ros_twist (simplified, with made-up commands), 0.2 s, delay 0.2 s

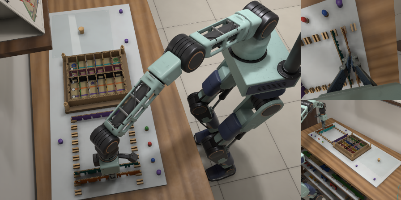R 632 316 45, 1 0 -100, 5 100 0, 3. Base. Camera 602 793 1231, -12 -54 -83, -97 22 0

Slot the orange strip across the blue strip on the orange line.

twist: {linear: {x: 0.000, y: 0.000, z: 0.070}, angular: {x: 0.00, y: 0.00, z: 0.00}}
gripper: {position: 0.000}
cmd_vel: {linear: {x: 0.000, y: 0.000}, angular: {z: 0.00}}
